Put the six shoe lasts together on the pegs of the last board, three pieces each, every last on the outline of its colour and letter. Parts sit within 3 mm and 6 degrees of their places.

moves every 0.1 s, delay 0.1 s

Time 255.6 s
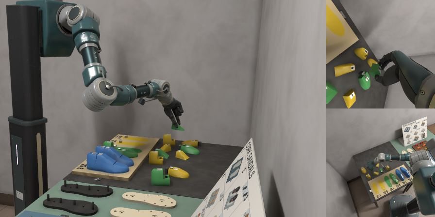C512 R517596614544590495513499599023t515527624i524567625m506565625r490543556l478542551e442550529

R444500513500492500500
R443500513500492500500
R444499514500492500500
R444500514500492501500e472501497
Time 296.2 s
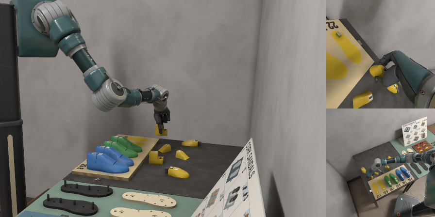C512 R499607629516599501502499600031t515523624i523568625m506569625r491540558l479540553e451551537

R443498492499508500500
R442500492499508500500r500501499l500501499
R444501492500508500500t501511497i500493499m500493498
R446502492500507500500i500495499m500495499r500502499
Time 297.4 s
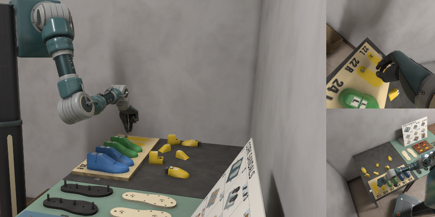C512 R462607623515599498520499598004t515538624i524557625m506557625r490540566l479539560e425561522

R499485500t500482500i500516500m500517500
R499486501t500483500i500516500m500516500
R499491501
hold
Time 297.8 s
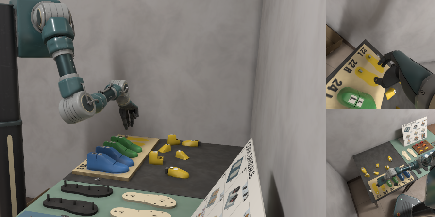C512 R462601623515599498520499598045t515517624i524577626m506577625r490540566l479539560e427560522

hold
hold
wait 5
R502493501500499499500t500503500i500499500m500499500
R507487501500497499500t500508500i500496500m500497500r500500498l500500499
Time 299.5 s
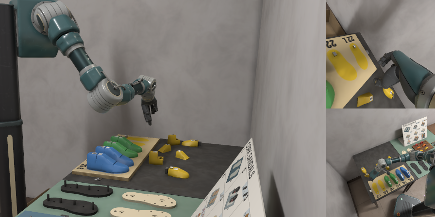C512 R490596628523597504484500599047t515516624i524578626m506578625r490540566l478539560e451549528

R547503508502481497500
R544507507502483497500
R535513506501486497500
R524518504501490497500
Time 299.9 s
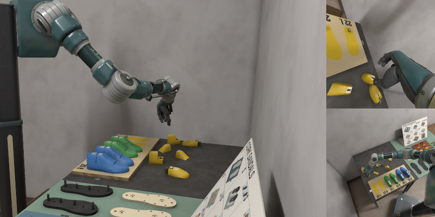C512 R510598631525596512459499591047t515516624i524578626m506578625r490540566l478539560e461543540

R512518502500494498500
R504515500
R499509499
hold
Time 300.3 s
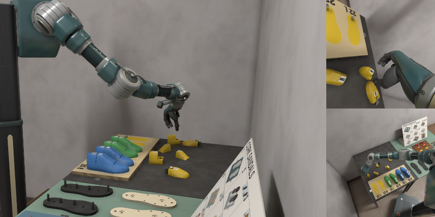C512 R517605633526595515450499587047t515516624i524578626m506578625r490540566l478539560e463542550

hold
hold
R499510501
R499522501
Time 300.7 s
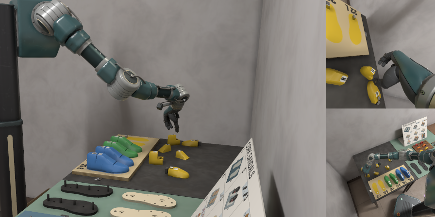C512 R517606632526595515451500587047t515516624i524578626m506578625r490540566l478539560e463542550

R498529501
R498529500
R498524500
R498517500500500499500
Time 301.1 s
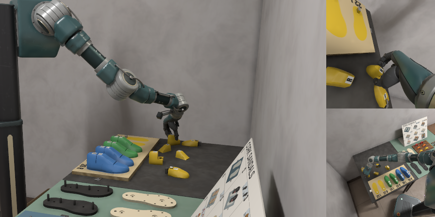C512 R517618632526595515451500587047t515516624i524578626m506578625r490540566l478539560e461544555

R499508500
hold
R499500500
R499499500
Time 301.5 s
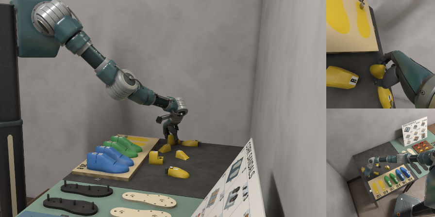C512 R517621633526595515451500587047t515516624i524578626m506578625r490540566l478539560e460544559

hold
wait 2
Rt500505500i500495500m500495500
hold
Ri500494500m500495500
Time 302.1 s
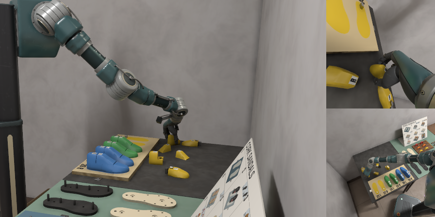C512 R517621633526595515451500587042t515518624i524575626m506576625r490540566l478539560e460544559

Rt500504500i500494500m500495500
Ri500494500m500495500
Rt500500501i500499500m500495500
Rt500504499i500497499m500499499
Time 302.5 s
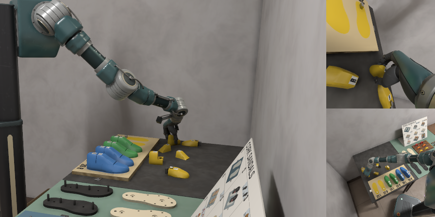C512 R517621633526595515451500587035t515520625i524570626m506570625r490540566l478539560e460544559

Rt501515497i499493498m500495498r500500498l501500498
Rt502524494i499488497m500491497r500500497l501500497
Rt503526492i498487496m500489496r500500497
R498495500t503526492i498486496m500488496r500500497l501500497
R498487500i498485496r500500497
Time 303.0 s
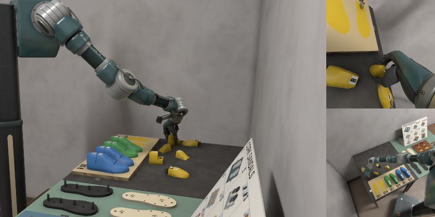C512 R517621632526595515451500587031t515523624i524569625m506569625r490540564l479539557e460544559

R495477500500502500500r500500497l500500498
R488470499500504500500m499488496r500500497l500500498
R476471496500508500500
R463476494500512500500r500501497l500501498
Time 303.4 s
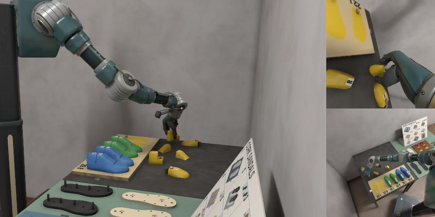C512 R515614632527595514453500588031t515523624i524569625m507569625r490540560l479539555e460545551

R451485493500516500500
R447492494500518500500
R445497494500518500500r500501499l500501499
R445498494500518500500
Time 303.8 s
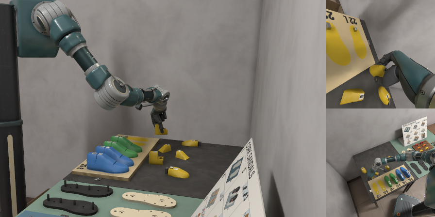C512 R498607629529595508472500596031t515523624i524569625m506569625r490541558l479540553e452549533

R445499493501519500500e456521482
R446499493501519500500r499501499l500501499e449523487
R447500493500519500500e446522492
R451501493500518500500e446519496
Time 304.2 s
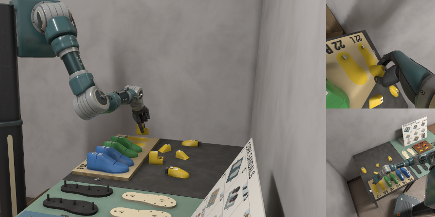C512 R476607625530595502498499600031t515523624i524569625m506569625r490542557l478541552e435557524

R457504494500515500500e449515499
R464506495499512500500
R475509497499509500500
R487512498
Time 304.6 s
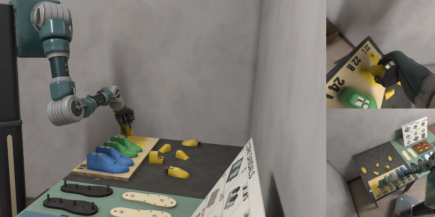C512 R459608622529595495519499598031t515523624i524569625m506569625r490542556l478542551e414564523

R495510499
R498505500
hold
R499500501
